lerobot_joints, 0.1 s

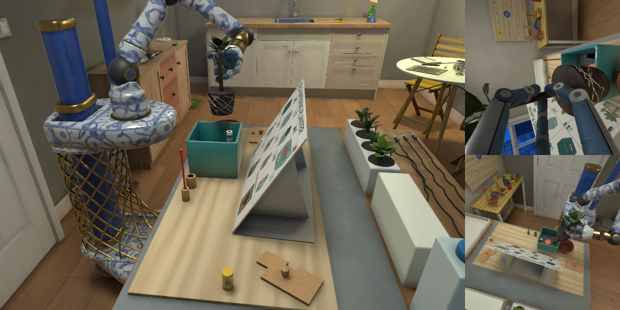R joints -48 34 -45 102 -41 83 -26, 446 -113 295, -23 -91 -34, 56 16 -81, 12, tips 0 -13 145, 11 6 145, -15 9 146. Torso joints 533. Base. Camera 625 -1169 583, -12 87 -48, 99 13 -2
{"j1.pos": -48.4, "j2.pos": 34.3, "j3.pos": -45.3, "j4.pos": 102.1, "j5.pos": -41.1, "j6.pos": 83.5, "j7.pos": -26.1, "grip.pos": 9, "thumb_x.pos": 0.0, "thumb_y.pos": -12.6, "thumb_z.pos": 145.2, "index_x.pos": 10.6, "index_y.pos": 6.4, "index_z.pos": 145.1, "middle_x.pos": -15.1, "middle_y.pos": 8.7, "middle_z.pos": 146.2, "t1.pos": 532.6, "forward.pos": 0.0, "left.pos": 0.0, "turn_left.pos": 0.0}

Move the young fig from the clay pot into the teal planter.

{"j1.pos": -50.9, "j2.pos": 27.4, "j3.pos": -48.0, "j4.pos": 112.9, "j5.pos": -52.7, "j6.pos": 73.2, "j7.pos": -23.6, "grip.pos": 0, "thumb_x.pos": 0.0, "thumb_y.pos": -7.4, "thumb_z.pos": 142.7, "index_x.pos": 3.5, "index_y.pos": 6.0, "index_z.pos": 142.4, "middle_x.pos": -4.9, "middle_y.pos": 0.5, "middle_z.pos": 140.2, "t1.pos": 532.6, "forward.pos": 0.0, "left.pos": -0.1, "turn_left.pos": 0.0}
